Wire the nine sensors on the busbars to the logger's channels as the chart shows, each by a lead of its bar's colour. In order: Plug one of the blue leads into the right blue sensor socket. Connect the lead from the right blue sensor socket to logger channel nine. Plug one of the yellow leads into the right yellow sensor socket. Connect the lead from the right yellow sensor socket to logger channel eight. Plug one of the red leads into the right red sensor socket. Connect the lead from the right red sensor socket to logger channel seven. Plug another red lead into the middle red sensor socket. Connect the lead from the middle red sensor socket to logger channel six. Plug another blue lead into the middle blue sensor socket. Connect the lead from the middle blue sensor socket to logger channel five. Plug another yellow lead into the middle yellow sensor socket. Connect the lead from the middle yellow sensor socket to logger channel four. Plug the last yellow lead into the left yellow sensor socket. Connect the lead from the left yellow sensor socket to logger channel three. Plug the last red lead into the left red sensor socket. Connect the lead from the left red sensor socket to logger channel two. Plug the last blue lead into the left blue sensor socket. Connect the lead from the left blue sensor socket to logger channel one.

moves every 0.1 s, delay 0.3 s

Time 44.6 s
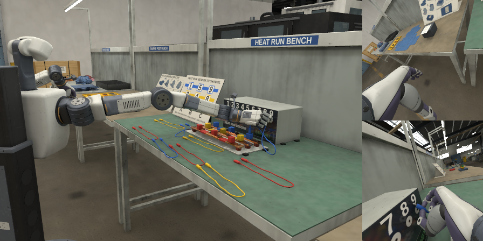C513 R607580579586544525543463418000t517537605i519557608m507545563r490543556l478542551e480550564 L332576680500600500484500401096t515512623i521394624m504394625r487393622l472396602e253559636

hold
hold
R493496495499501501500
R485491489498502501500t503518489i504482488m500500499r500501499e498463482
R480487485498502501500t502514492i503485491e499460472
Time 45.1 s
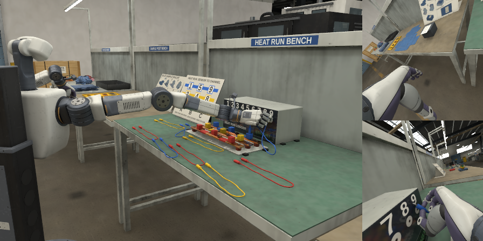C513 R608580579586544525543463418000t517537605i519557608m507545563r490543556l478542551e480550563 L332576680500600500484500401096t515512623i521394624m504394625r487393622l472396602e253559636

R480482481497503503500t502510495i502489494l500501499e496464467
R482474473495505509500t502509496i502490495e493462470
R483469463494506514500t502508496i502492495e488459470
R484473451495504520500t501508496e486462464
R485485444498500524500t501507497i501492496l500499500e487471456
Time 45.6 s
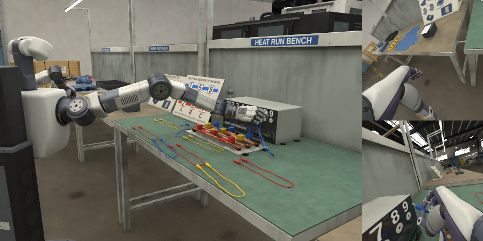C513 R599572570584550518541461418000t517536606i518557608m507545562r490543555l478542550e478531550 L332577680500600500484500401096t515512623i521394624m504394625r487393622l472396602e253559636

R487501441500494526500i501493496e489483448
R489519447502489524500e493498447
R491538457502484522500t501507497e498513451
R493550468503481518500
R495556476503479514500
